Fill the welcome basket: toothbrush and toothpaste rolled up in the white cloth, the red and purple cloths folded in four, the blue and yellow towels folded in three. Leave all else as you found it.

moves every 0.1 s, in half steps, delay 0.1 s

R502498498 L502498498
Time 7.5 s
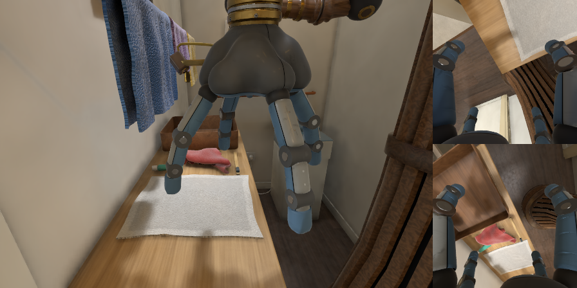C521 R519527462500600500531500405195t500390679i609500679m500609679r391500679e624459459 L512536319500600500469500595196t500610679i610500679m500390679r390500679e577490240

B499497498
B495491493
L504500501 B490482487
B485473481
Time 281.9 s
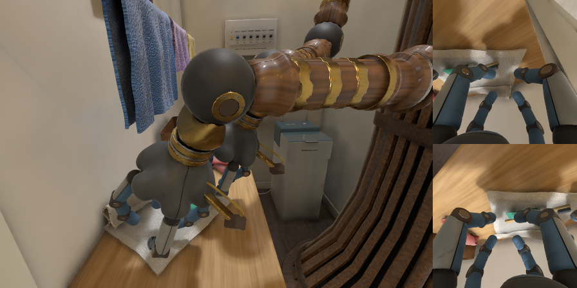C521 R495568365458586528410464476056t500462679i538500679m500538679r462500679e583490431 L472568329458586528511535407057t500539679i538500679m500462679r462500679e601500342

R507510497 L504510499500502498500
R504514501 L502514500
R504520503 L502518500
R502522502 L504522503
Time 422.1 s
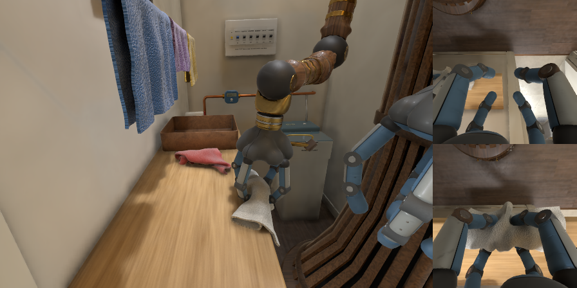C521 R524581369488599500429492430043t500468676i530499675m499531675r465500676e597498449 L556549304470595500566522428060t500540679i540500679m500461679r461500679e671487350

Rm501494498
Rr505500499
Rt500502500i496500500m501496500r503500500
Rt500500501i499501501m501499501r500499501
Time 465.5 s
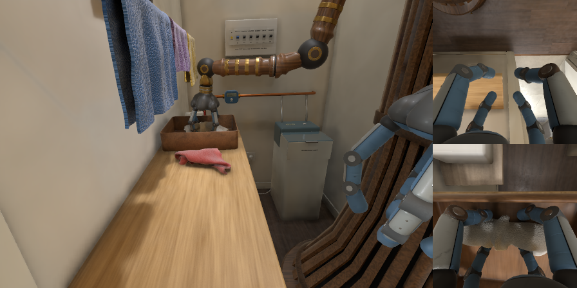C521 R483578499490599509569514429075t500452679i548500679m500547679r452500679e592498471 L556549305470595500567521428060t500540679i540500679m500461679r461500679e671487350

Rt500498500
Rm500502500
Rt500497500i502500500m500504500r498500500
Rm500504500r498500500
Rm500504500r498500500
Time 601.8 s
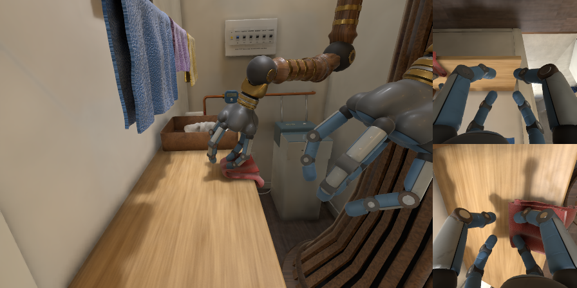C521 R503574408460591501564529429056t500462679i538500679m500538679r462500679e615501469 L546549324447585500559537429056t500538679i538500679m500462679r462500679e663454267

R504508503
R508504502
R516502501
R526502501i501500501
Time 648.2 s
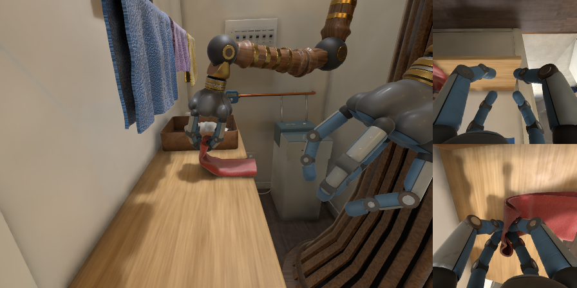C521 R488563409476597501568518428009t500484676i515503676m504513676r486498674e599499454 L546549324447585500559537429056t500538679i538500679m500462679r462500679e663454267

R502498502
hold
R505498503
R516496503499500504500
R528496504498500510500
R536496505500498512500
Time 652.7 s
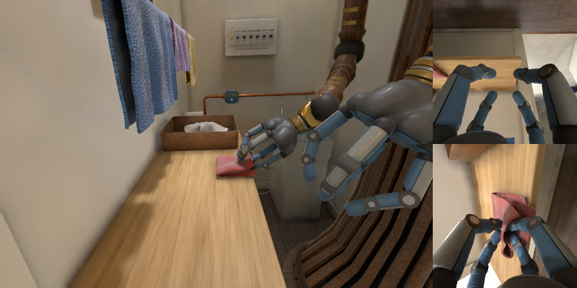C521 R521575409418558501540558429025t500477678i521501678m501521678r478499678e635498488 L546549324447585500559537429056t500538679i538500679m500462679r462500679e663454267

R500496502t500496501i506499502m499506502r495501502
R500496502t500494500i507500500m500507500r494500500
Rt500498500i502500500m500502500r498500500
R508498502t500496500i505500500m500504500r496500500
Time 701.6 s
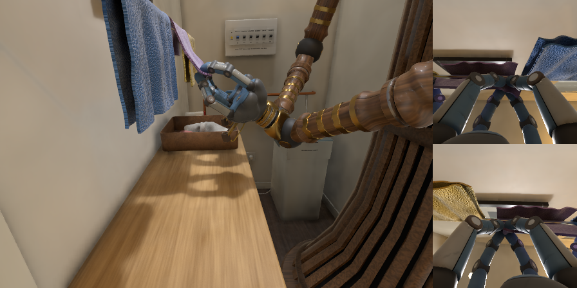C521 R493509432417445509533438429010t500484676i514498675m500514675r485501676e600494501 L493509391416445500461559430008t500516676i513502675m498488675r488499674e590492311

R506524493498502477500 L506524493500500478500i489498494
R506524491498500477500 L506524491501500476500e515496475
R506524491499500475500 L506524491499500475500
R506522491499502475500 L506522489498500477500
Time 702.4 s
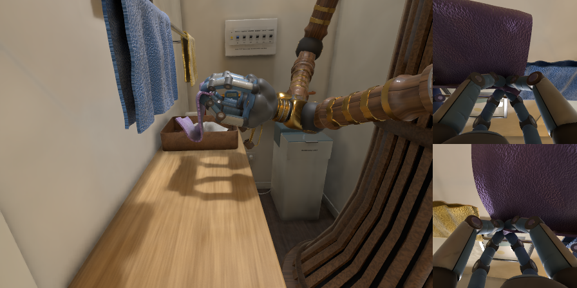C521 R494520428403478511508430429010t500484676i514498675m500513675r485501676e601492507 L494520387402478501484569430008t500516677i514502676m498488675r488499674e595489299

R505506487498500477500e481492513 L505506485500500478500e463472462
R505504485498500477500e491496506 L504504482500500478500e445464460
R504504482500500478500e498500500 L504504480498500477500e434458462
R504502480500500480500e488498500 L504502480498500477500e421450468
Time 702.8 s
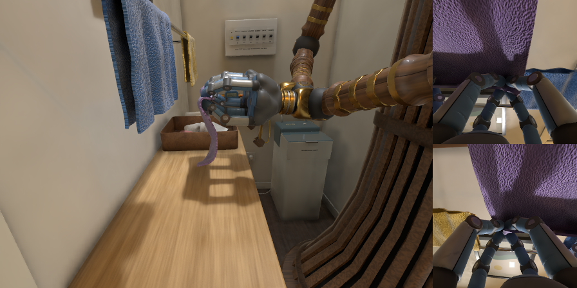C521 R494522424401496511495429429010t500484676i514498675m500513675r485501676e599491508 L494522383400496501496571429008t500516677i514502676m499488675r489499674e584481290

R506502479500500480500e478496500 L504502478500498480500i488498493e420448474
R506502481500500478500e489500496 L502500480500498480500e456462475
R506502483500500478500e497502493 L504500482500498478500e473466474
R507498483500500478500e487498495 L508500481500500478500e479468473
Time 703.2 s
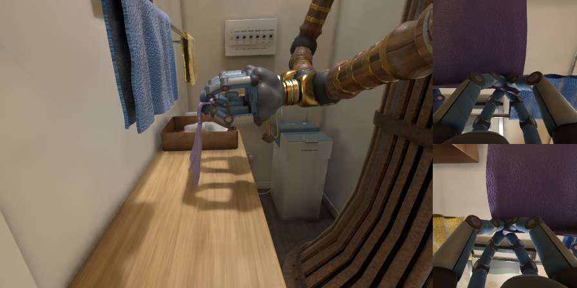C521 R495524419402514511482431429010t500484676i514498675m500513675r485501676e596491508 L495523378401515501510570429008t500516677i514502676m499488675r489499674e571471284

R507498485500500478500e478496498 L507498483500500478500e489472471
R506498489501500476500e486498497 L507498487501500476500
R507498493499500475500 L508496491501500476500
R513496496499500475500 L513496495499500475500
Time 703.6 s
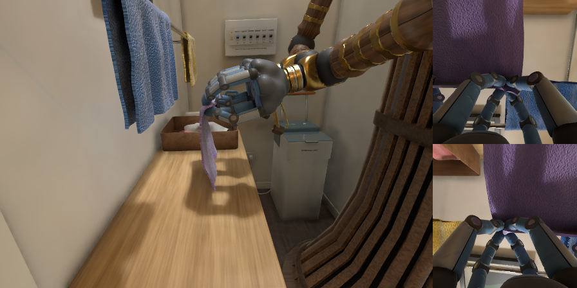C521 R496524416405530511471435430010t500484676i514498675m500513675r485501676e594490508 L496524375405530501521568430008t500516677i514502676m499488675r489499674e570466278

R520496500499500473500 L521496498499500473500
R528496502499500473500 L527494499499500473500
R535496501499498473500 L535496499499500473500
R541496500500498471500 L541496498500498471500
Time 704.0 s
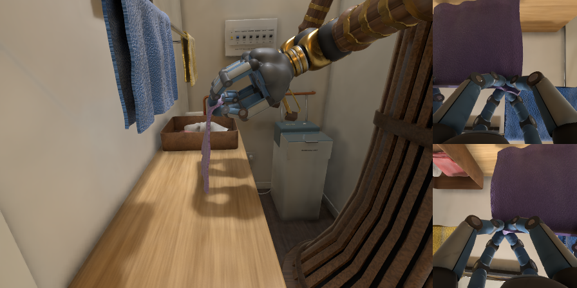C521 R503524416415551509458443429010t500484676i514498675m500513675r486501676e595490508 L503524374414552501536561429008t500516677i514503676m499488675r489499674e571462274

R545496501498498471500 L543496499500498471500
R545496501497498473500i488502494e493498505 L545496499500500471500
R545496501499498473500e483494505 L547496499499500473500
R545496501499498473500 L545496499499500473500
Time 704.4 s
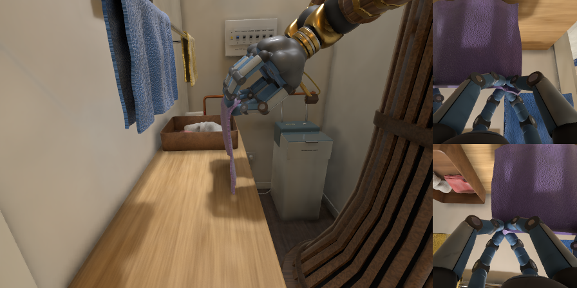C521 R513524415425566507449451429010t500484676i514498676m499513675r486501676e594490510 L512524374426567501547553429008t500516677i514503676m499489675r489499674e572461271

R545498501497498473500m501490495 L543498499501500476500
R543498499497500475500 L543498499501500476500
R545500499498500477500 L546500497499500475500
R549502500498498477500 L548502495498500477500
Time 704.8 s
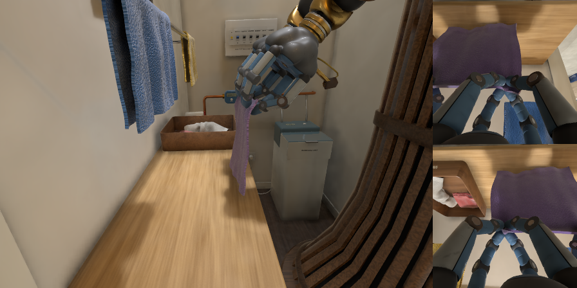C521 R523524415439579505442459430009t500484676i514498676m499513675r485501676e595490509 L522524373440580501556543429008t500516677i514503676m499489674r489499674e573459270

R549504498497498475500 L550504496498500477500
R549506498497500477500 L550506496498498477500
R547508497498500479500e517510487 L546508497500498478500
R541510498498498479500 L542510496500500480500
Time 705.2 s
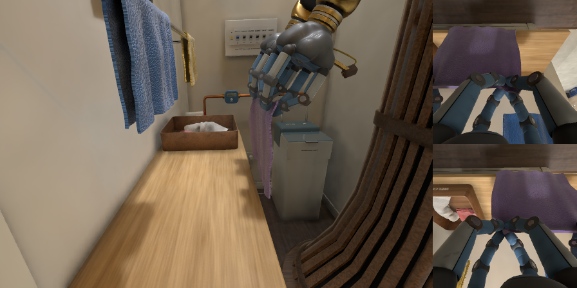C521 R534526414454589502436468430009t500484676i514498676m499513675r485501676e598491508 L533526372454589501562533429008t500516677i514503676m499489674r489499673e575460268

R533510497498498481500 L536510495500500482500
R525512497499500484500e500502490 L525512497499500484500
R515514499501500486500i488502493e489500494 L515514497499500485500
R505520497500500490500e482498498 L505520497500500490500
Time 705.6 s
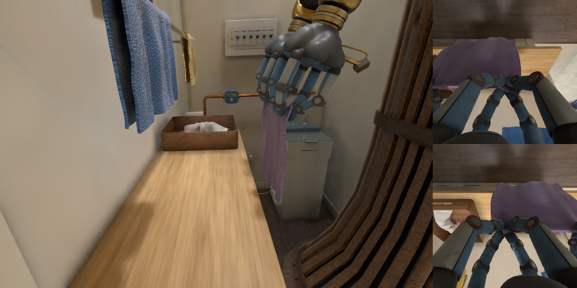C521 R540529412465594501433476429009t500484676i514498676m499513675r485500676e598492506 L539529371465594501566525429008t500516677i514503676m499489674r489499673e576459268

R498528498500500492500e490500498 L499526496500500492500
R496532497500500492500e499502496 L497532495500500492500
R498532498499500494500e503502495 L496534497499500494500r508501496
R498528500499500496500 L496528497501500496500
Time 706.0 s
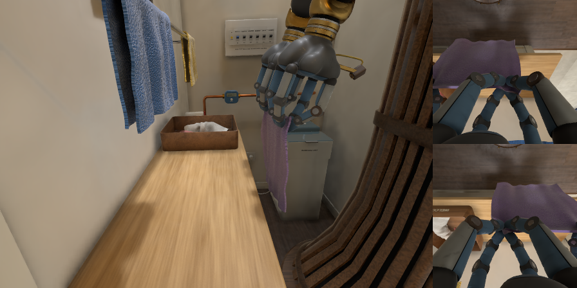C521 R539536411471596501432480430009t500484676i514498676m499513675r485500676e596492505 L538536370471596500567521429008t500516677i514503676m499489674r489499673e576460268

R498522500 L498520498501500496500
R500510502 L500510500t500491495
R502502502500500500500
hold
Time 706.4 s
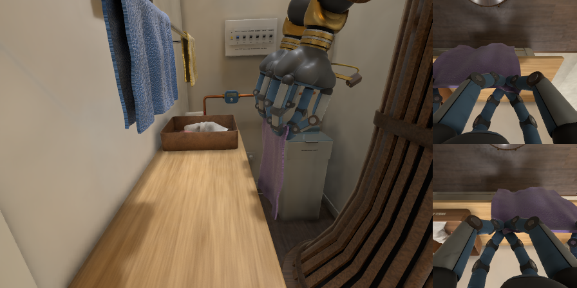C521 R538539411472596501432481430009t500484676i514498676m499513675r486500676e597492505 L538539370472596501567520429008t500516677i514503676m499489674r489499673e576460268

hold
hold
hold
hold
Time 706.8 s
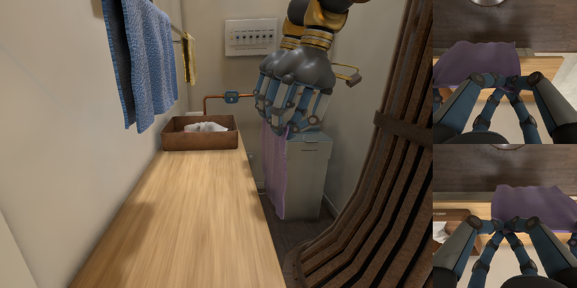C521 R538539411472596501432481430009t500484676i514498676m499513675r486500676e597492505 L538539370472596501567520429008t500516677i514503676m499489674r489499673e576460268

hold
hold
hold
hold
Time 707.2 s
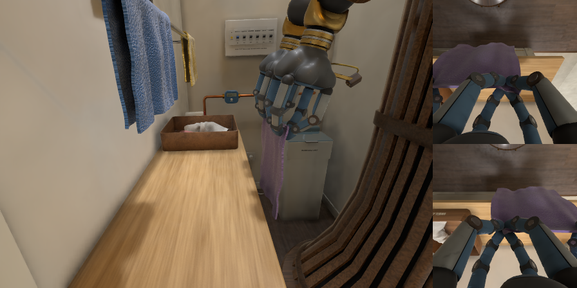C521 R538539411472596501432481430009t500484676i514498676m499513675r485500676e597492505 L538539370472596501567520429008t500516677i514503676m499489674r489499673e576460268

hold
hold
hold
hold
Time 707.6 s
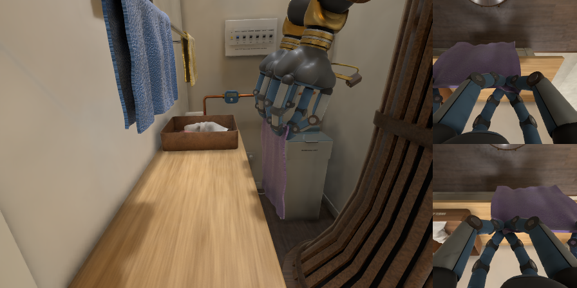C521 R538539411472596501432480430009t500484676i514498676m499513675r486500676e597492505 L538539370472596501567520429008t500516677i514503676m499489674r489499673e576460268

hold
hold
hold
hold
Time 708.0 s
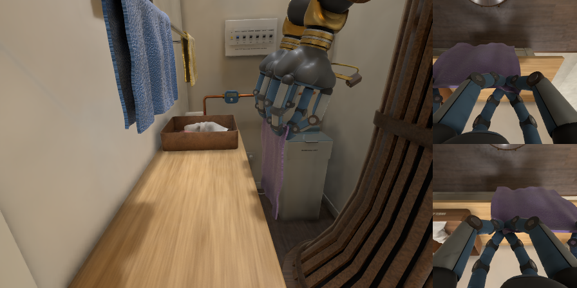C521 R538539411472596501432480430009t500484676i514498676m499513675r486500676e597492505 L538539370472596501567520429008t500516677i514503676m499489674r489499673e576460268

hold
hold
hold
hold
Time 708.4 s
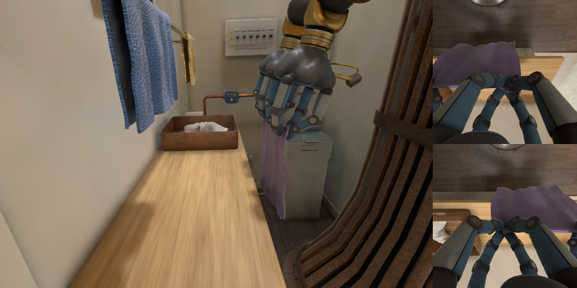C521 R538539411472596501432480430009t500484676i514498676m499513675r485500676e597492505 L538539370472596501567520429008t500516677i514503676m499489674r489499673e576460268

hold
hold
hold
hold
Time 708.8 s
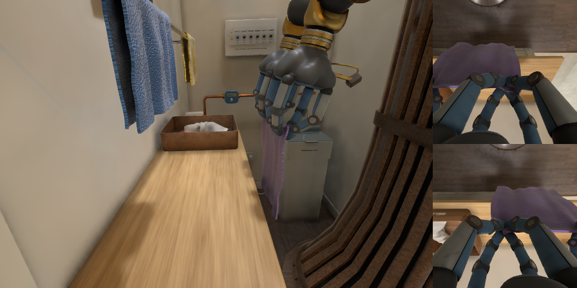C521 R538539411472596501432480430009t500484676i514498676m499513675r486500676e597492505 L538539370472596501567520429008t500516677i514503676m499489674r489499673e576460268

hold
hold
hold
hold
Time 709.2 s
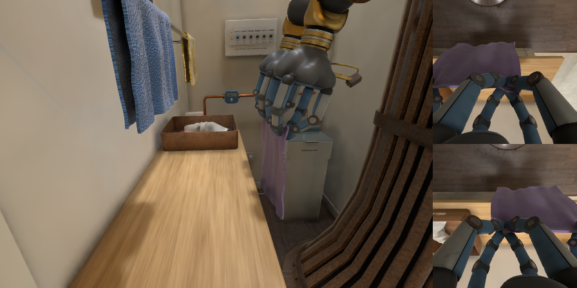C521 R538539411472596501432480430009t500484676i514498676m499513675r485500676e597492505 L538539370472596501567520429008t500516677i514503676m499489674r489499673e576460268

hold
hold
hold
hold
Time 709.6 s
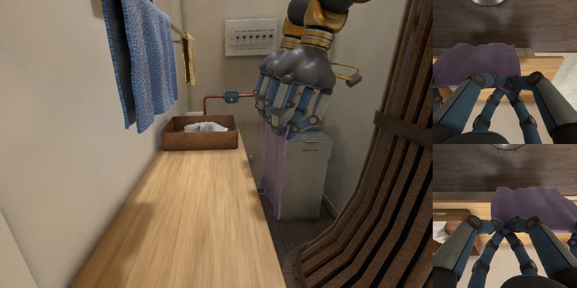C521 R538539411472596501432480430009t500484676i514498676m499513675r486500676e597492505 L538539370472596501567520429008t500516677i514503676m499489674r489499673e576460268

hold
R493500503 L494500501
R483502503500500498500 L485502501
R475504501 L475504501500500498500
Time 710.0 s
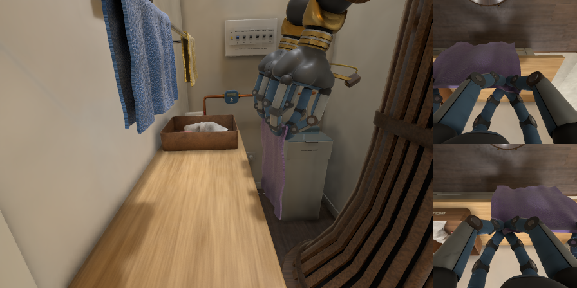C521 R536540411473596501431481430009t500484676i514498676m499513675r485500676e596492504 L536540370473596501567520429008t500516677i514503676m499489674r489499673e576460268

R469506502500500498500 L467506500
R465508501 L464508499498500498500
R463508501498500498500 L461508500498500498500
R461510502e504508472 L461508502500500498500
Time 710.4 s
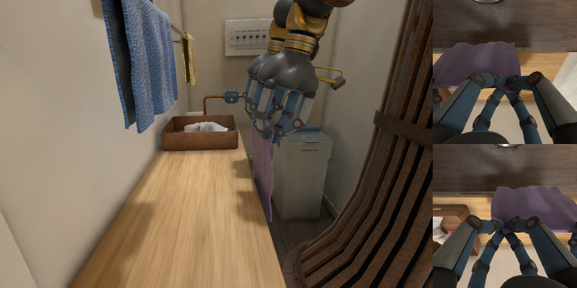C521 R528541411475597501431482430009t500484676i514498676m499513675r486500676e596494500 L528542370475597500568518429008t500516677i514503676m499489674r489499673e572460270

R458510504500500498500 L459510502500500498500
R456512503500500498500 L457514501500500498500
R455518501500500498500 L455518501500500498500
R453524501498500498500 L453520501500500498500
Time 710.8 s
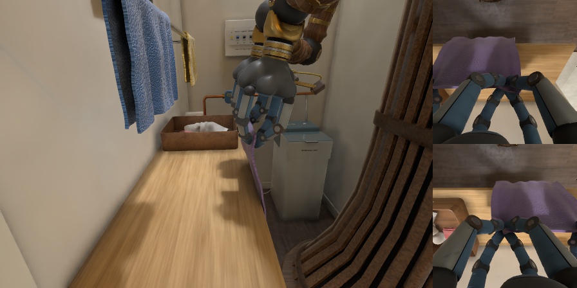C521 R517546411478597501431485430009t500484676i514498676m499513675r486500676e596496493 L517546370477597501568516429008t500516677i514503676m499489674r489499673e569460273

R451524502498500498500 L451524500501500496500
R452524505 L451524500
R457522501500500500500e496506460 L457522501
R459520502 L461518500
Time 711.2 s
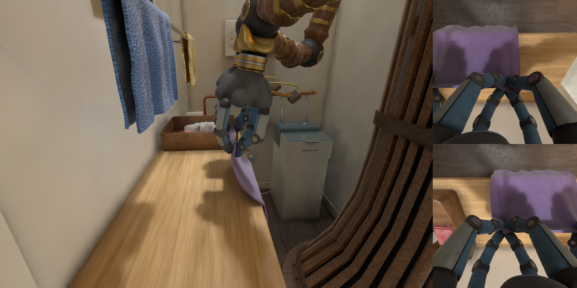C521 R507551411480598501430486430009t500484676i514498676m499513675r486500676e594497484 L507551370479598501569515429008t500516677i514503676m499489674r489499673e564461277

R463518503 L463516501
R463516503499500506500 L463516501500500502500
R463516503 L465516503499500504500
R467514503499500504500 L469516502
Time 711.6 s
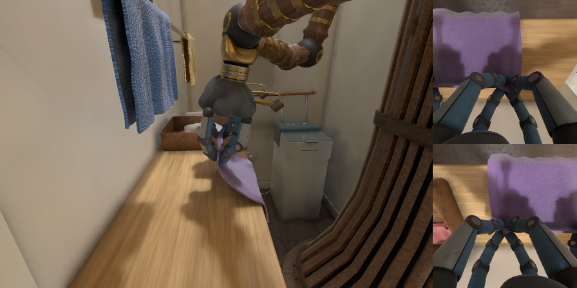C521 R498555411478598501431485430009t500484676i514498676m499513675r486500676e590497482 L497555370478598500569516429008t500516677i514503676m499489674r489499673e561462280

R471512502501500504500 L473514501499500504500
R479508502499500506500 L480508500499500504500
R485504503 L485504501
R493502503
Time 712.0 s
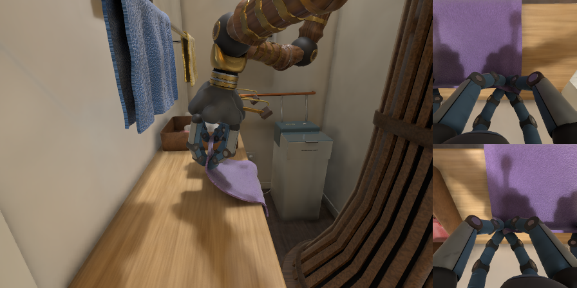C521 R493557411476597500431483430009t500484676i514498676m499513675r486500676e587495482 L493557370477597500568517429008t500516677i514503676m499489674r489499673e559462283

L500500500500500502500
L502498500
hold
hold
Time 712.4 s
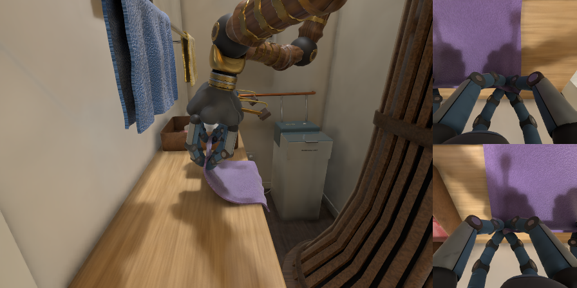C521 R493558412476597500431483430009t500484676i514498676m499513675r486500676e586495482 L492557370476597500568517429008t500516677i514503676m499489674r489499673e560463283

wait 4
R500498502 L496498501
R498498502502500502500 L487498502500500502500
R493498503 L481500502
R491498502500500502500 L479500502500500502500e485494505
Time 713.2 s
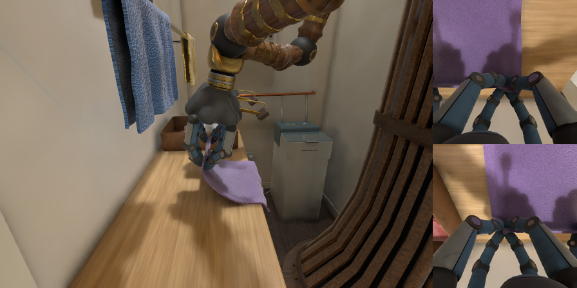C521 R492557411475597501431483429009t500484676i514498676m499513675r485500676e585495482 L490557370475597500568518429008t500516677i514503676m499489674r489499673e558462284

R493498503 L482498500
R497500504500500502500 L486496499500500502500
R500498502
hold
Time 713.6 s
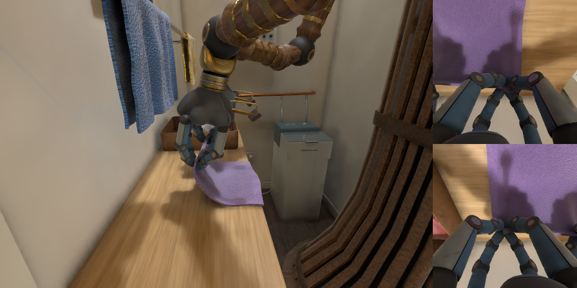C521 R490558412474597501431482430009t500484676i514498676m499513675r485500676e584495483 L486557370474597500568518429008t500516677i514503676m500489674r489499673e556462284

hold
hold
hold
hold
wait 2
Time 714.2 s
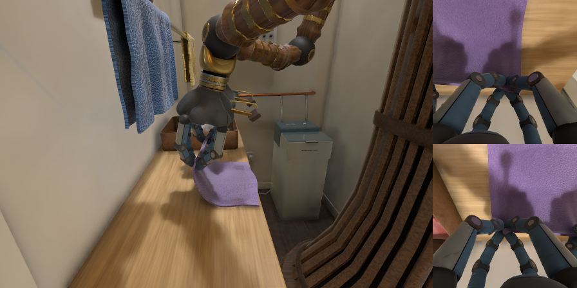C521 R490557411474597501431482430009t500484676i514498676m499513675r485500676e584495483 L486557370474597500568518429008t500516677i514503676m499489674r489499673e557462284

hold
Le513516507
Le532534513
Le539542518
L502498502e538542522
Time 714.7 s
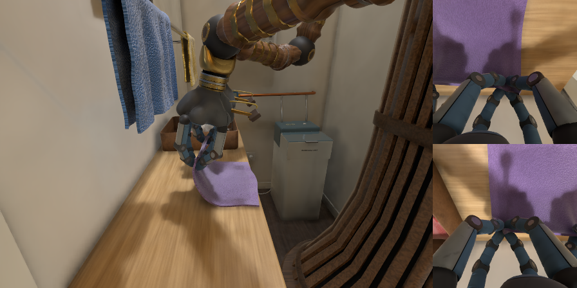C521 R490557411474597501431482430009t500484676i514498676m499513675r485500676e584495483 L486557370474597501568518429008t500516677i514503676m499489674r489499673e563468286

Le538540524
Le538540526
Le537538528
Le537536530
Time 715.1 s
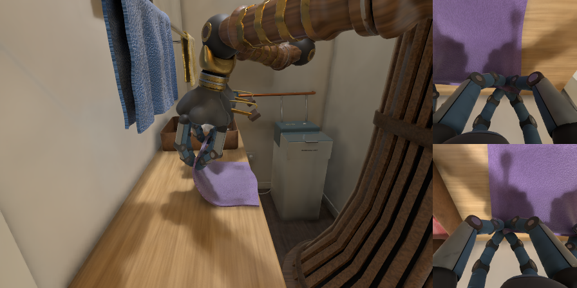C521 R490557412474597501431482430009t500484676i514498676m499513675r485500676e584495483 L486557370474597501568518429008t500516677i514503676m499489674r489499673e572477291

Le536536532
Le536536534
Le534534535
Le533530537
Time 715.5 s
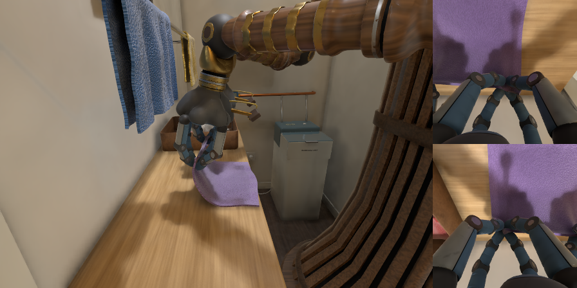C521 R490557412474597501431482430009t500484676i514498676m499513675r485500676e584495483 L486557370474597501568519429008t500516677i514503676m499489674r489499673e580484298

Le532530541
Le532528543
Le530526543
Le530524545
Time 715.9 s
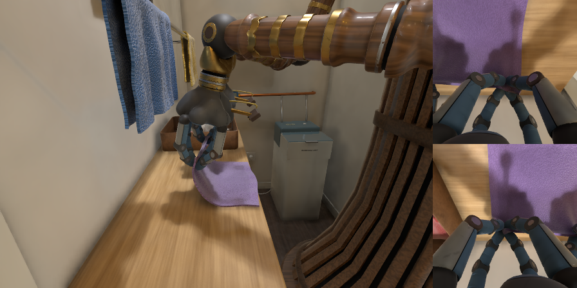C521 R490557412474597501431482430009t500484676i514498676m499513675r485500676e584495483 L486557370474597501568519429008t500516677i514503676m499489674r489499673e588491307

Le527524546
Le527522548
Le527520550
Le524518552
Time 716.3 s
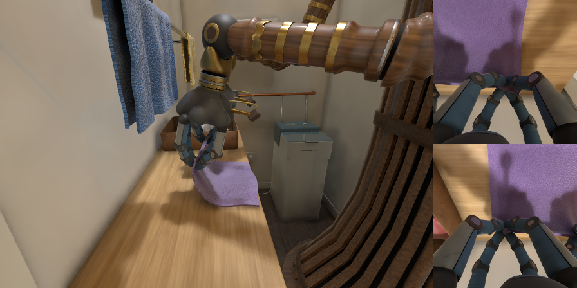C521 R490557412474597501431482430009t500484676i514498676m499513675r485500676e584495483 L486557370474597501568519429008t500516677i514503676m499489674r489499673e595496318

Le522516551
Le520514551
Le520512553
Le519510555
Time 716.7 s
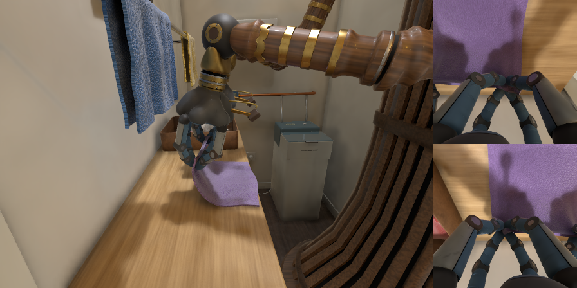C521 R490557412474597501431482430009t500484676i514498676m499513675r485500676e584495483 L486557370474597501568519429008t500516677i514503676m499489674r489499673e600499329

Le518508555
Le514508550
Le512506543
Le509502535
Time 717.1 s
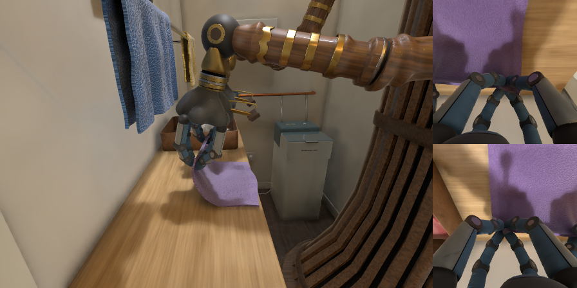C521 R490557412474597501431482430009t500484676i514498676m499513675r485500676e584495483 L486557370474597501568518429008t500516677i514503676m499489674r489499673e604501341

hold
Le502500513
hold
hold
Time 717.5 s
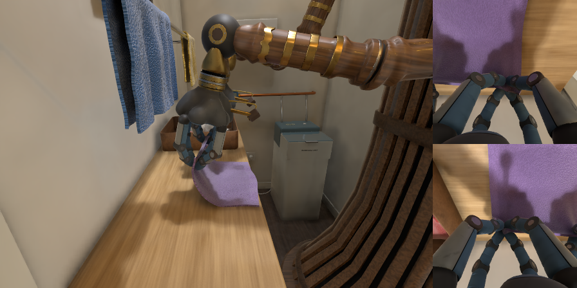C521 R490557412474597501431482430009t500484676i514498676m499513675r485500676e584495483 L486557371474597500568518429008t500516677i514503676m499489674r489499673e606501347

hold
hold
Le498500500
hold
hold
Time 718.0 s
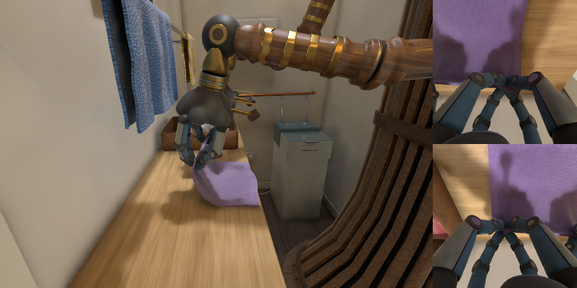C521 R490557412474597501431482430009t500484676i514498676m499513675r485500676e584495483 L486557370474597500568518429008t500516677i514503676m499489674r489499673e606501347

hold
hold
hold
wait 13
R508500502 L508500500
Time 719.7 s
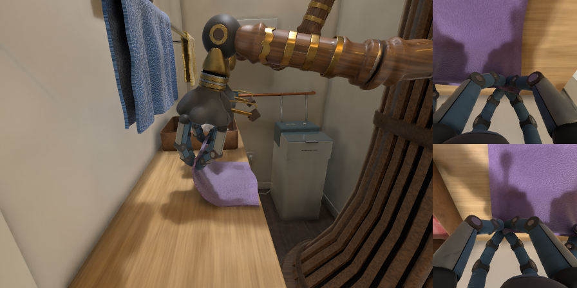C521 R490557412474597501431482430009t500484676i514498676m499513675r485500676e584495483 L486557370474597500568518429008t500516677i514503676m499489674r489499673e606501348

R514502501500500502500 L516502499502500502500e517502506
R522504502499500504500 L525502499501500504500e528502502
R524504503501500506500 L535504499501500506500
R526504501501500506500 L548508495500500508500
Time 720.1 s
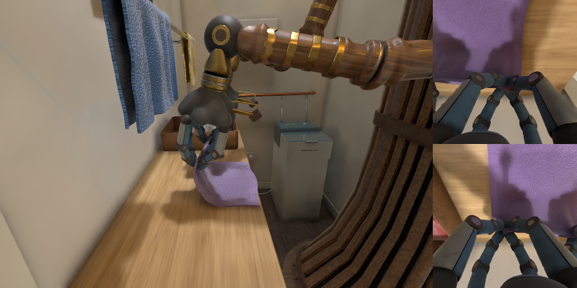C521 R493558412471596500432480430009t500484676i514498676m499513675r485500676e591497481 L488557371473596501568520429008t500516677i514503676m499489674r489499674e608501349

R531506500501500506500 L561514492498500510500
R531506500501500506500 L567518489498500512500
R530504502500500508500 L570518486497500514500
R530506502500500510500 L566516487497500516500
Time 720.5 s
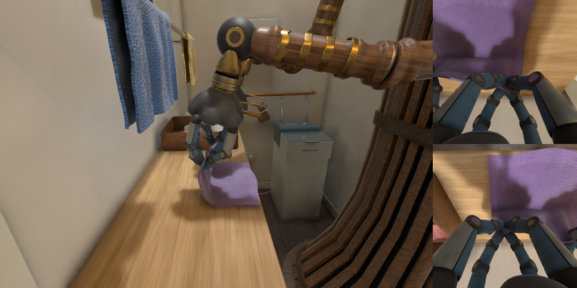C521 R499560412466594501433476430009t500484676i514498676m499513675r485500676e597498485 L497560371467594502566524429008t500516677i514503676m499489674r489499674e623501352

R533506500500500510500 L546510495497500514500
R533508500502500513500 L535508499500498512500e558492506
R533512500501500515500 L535510499499500514500e565488503
R535512501499500516500 L539512500499500516500
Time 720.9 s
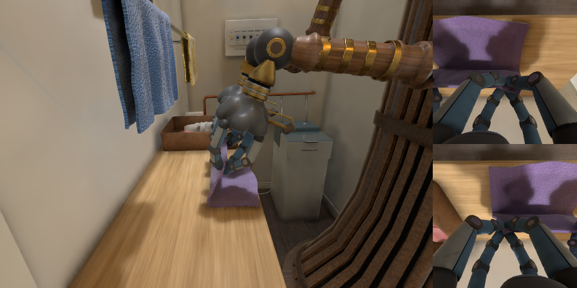C521 R505561412458591501436471429009t500484676i514498676m499513675r485500676e598496495 L505561370458591501564530429008t500516677i514503676m499489674r489499674e639499353

R536512501499500516500 L539512500500500518500
R535514501501500516500 L536514501500500518500
R535516499501500516500 L535516499498498518500e560482494
R533520500501500516500 L533520499498498520500r509501496e555482481
